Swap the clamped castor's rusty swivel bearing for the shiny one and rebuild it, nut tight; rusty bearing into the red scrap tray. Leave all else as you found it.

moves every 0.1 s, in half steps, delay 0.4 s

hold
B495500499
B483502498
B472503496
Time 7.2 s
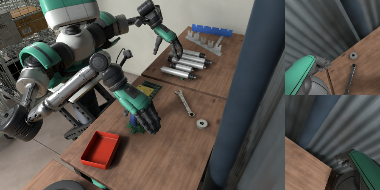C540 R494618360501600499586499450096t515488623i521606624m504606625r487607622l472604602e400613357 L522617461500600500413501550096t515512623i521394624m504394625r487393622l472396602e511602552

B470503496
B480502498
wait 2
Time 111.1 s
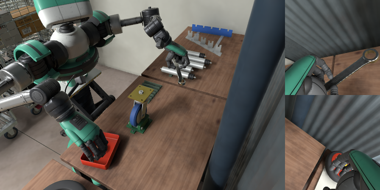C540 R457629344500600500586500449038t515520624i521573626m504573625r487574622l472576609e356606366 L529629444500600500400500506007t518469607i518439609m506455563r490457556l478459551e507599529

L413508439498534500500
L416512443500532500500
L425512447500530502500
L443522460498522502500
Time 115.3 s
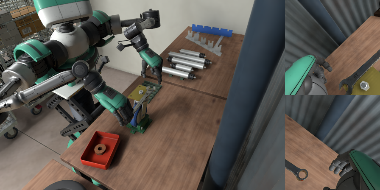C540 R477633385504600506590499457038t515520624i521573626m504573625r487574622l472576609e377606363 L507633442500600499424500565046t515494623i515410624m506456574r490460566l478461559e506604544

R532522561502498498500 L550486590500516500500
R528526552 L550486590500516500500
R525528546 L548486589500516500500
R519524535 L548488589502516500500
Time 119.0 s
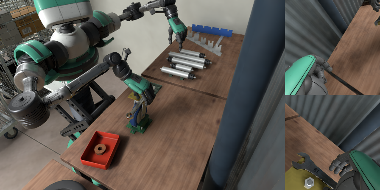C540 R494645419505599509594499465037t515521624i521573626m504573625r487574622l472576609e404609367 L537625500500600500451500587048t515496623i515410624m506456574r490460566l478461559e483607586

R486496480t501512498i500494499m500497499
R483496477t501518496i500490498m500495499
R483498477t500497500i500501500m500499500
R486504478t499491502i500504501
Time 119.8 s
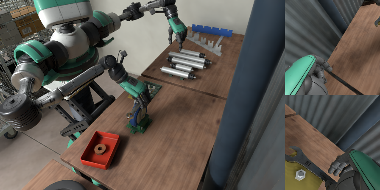C540 R490645412505599509593498465026t515528624i521568625m504569625r487571622l472572609e397609365 L537625499500600500451500587048t515496623i515410624m506456574r490460566l478461559e483607586

R500500500
Rt500504500i500497500m500498501r500497500l500497500
Rt500506500i500495500m500496501r500495500l500495500
Ri500495500m500495500r500495500l500495500
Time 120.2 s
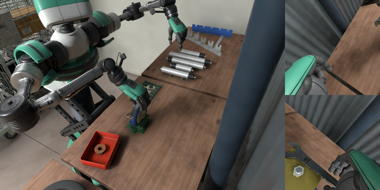C540 R490647412505599509594498465030t515524624i521570625m504570625r487571622l472572609e396610365 L538625499500600500451500587048t515496623i515410624m506456574r490460566l478461559e483607586

Rt500505500i500494500m500494500r500494500l500495500
Rt500504500i500495500m500494500r500494500l500495500
Rt500502500m500495500r500494500l500494500
Rt500499500i500500499m500494500r500494500l500494500
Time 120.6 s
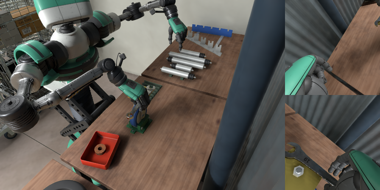C540 R490647412506599509594498465022t515529624i521565626m504566626r487566622l472568609e396610365 L538625499500600500451500587048t515496623i515410624m506456574r490460566l478461559e483607586

Rt500503499i500497499m500499499r500494500l500494500
Rt501512497i500494499m500499499
Rt502519494i499490497m500498498r500498500
Rt502523492i499488496m500495498r501497499
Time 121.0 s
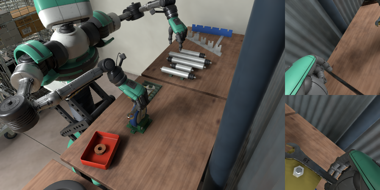C540 R490647412506599509594498465016t515530625i521562626m504561626r487560622l472561609e396610365 L537625499500600500451500587048t515496623i515410624m506456574r490460566l478461559e483607586

Rt502521493r501496498
hold
Rr501495498
Rt501521493r500496498
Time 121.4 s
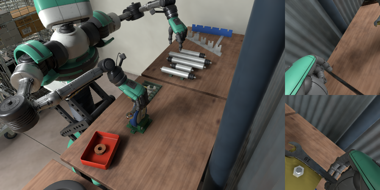C540 R490647412506599509594498465014t515532624i521562626m504560625r487557623l472557609e396610365 L537625499500600500451500587048t515496623i515410624m506456574r490460566l478461559e483607586

R500498500
R500490500
R498480498
R493470495
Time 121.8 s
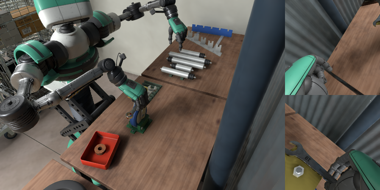C540 R490647412506599509594498465014t516532624i521562626m504559625r487556622l472557609e396610365 L537625499500600500451500587048t515496623i515410624m506456574r490460566l478461559e483607586

R486466490500502500500t500521493i500487496r501498499
R469474477500504500500
R453488466500506500500
R445496460500506500500
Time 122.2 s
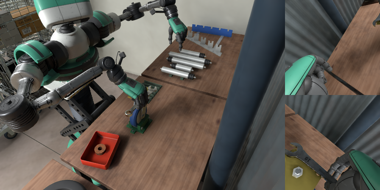C540 R489643411506599509594498465014t516532624i521562626m504559625r487555621l472557609e395609365 L538625499500600500451500587048t515496623i515410624m506456574r490460566l478461559e483607586

R445498460500506500500
R452500464500504502500
R462506473500504502500
R479514486t499521493m500496499r500498499
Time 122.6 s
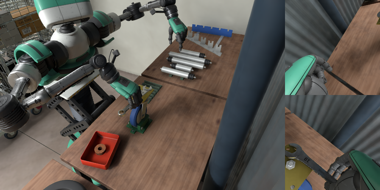C540 R481640405506599508592497461014t516532625i522562626m504559625r488556621l472557609e385608363 L538625499500600500451500587048t515496623i515410624m506456574r490460566l478461559e483607586

R491522496
R498524498
R500520498
R500510500
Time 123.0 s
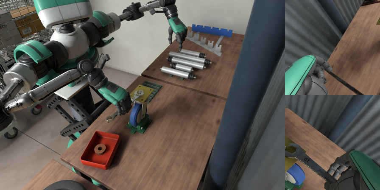C540 R473641399506599508591498458014t516532625i522562626m504559625r488556621l472557609e375608363 L537625499500600500451500587048t515496623i515410624m506456574r490460566l478461559e483607586

hold
hold
R499498506500504500500
R500498510500510500500
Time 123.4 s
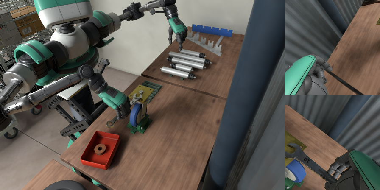C540 R472646399506599508591498458014t515532625i522562626m504560626r487557622l472557609e373610363 L538625499500600500451500587048t515496623i515410624m506456574r490460566l478461559e483607586

R500498510500512500500
R498498511500510500500
hold
hold
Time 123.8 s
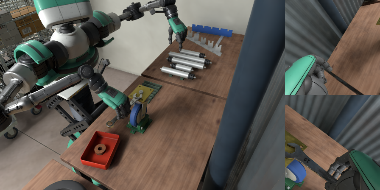C540 R472646400506599508589498455014t515532625i522561626m504560626r487557622l472557609e374610363 L537625499500600500451500587048t515496623i515410624m506456574r490460566l478461559e483607586

hold
R500500502500502500500
hold
hold
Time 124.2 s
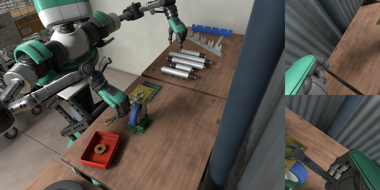C540 R472646401507599508587498451014t514532625i522561626m504560626r487557622l472557609e376610363 L537625499500600500451500587048t515496623i515410624m506456574r490460566l478461559e483607586

R500498500
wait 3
R500498502t501520493i499486495m501495498
R501498504
R503498507
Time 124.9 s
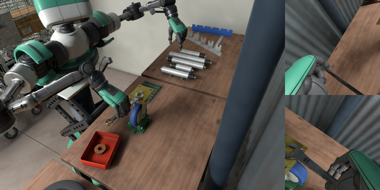C540 R472646401507599508587498451014t514532625i522561626m504560626r487557622l472557609e376610363 L537625499500600500451500587048t515496623i515410624m506456574r490460566l478461559e483607586

R504500509
R504500509
R502498510
R502498510
R504498509
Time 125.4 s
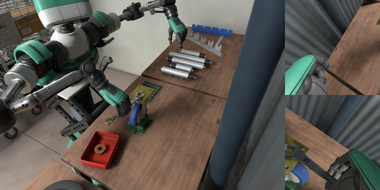C540 R473646403507599508587498451014t515532625i522561626m504560626r487557622l472557609e378610363 L537625499500600500451500587048t515496623i515410624m506456574r490460566l478461559e483607586

R504498509
R504498509
R502500510
R502500508
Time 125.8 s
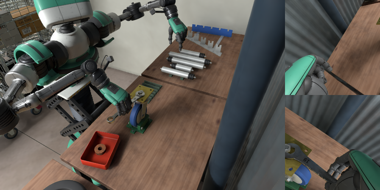C540 R474646405507599508587498451014t515532625i522561626m504560626r487557622l472557609e380610363 L537625499500600500451500587048t515496623i515410624m506456574r490460566l478461559e483607586

hold
hold
hold
R491498508500510500500e506492501
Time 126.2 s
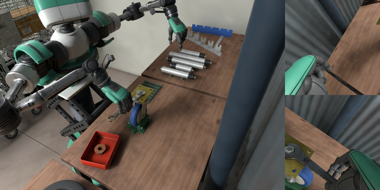C540 R474646406507599508587498451014t515532625i522561626m504560626r487557622l472557609e382610363 L538625499500600500451500587048t515496623i515410624m506456574r490460566l478461559e483607586

R482500514500520500500e513490502
R474500523500532500500
R469500530498542500500
R470500536498546500500
R473500540498546500500
